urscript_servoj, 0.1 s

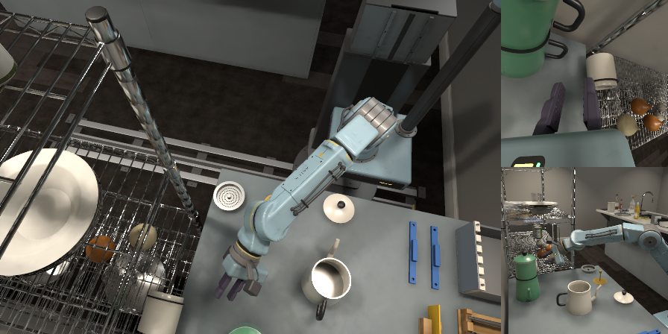R joints 17 37 -19 69 -127 -21 -87, 740 -342 157, 80 -35 -48, 10 -73 68, 27. Torso joints 302. Camera 799 -265 918, -44 -10 -89, -23 97 0
servoj([0.3053, 0.6495, -0.3260, 1.2088, -2.2116, -0.3670, -1.5123])
rq_move(159)
set_torso([0.302])

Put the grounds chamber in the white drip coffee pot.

servoj([0.4612, 0.6997, -0.1436, 1.1837, -2.1885, -0.2105, -1.8298])
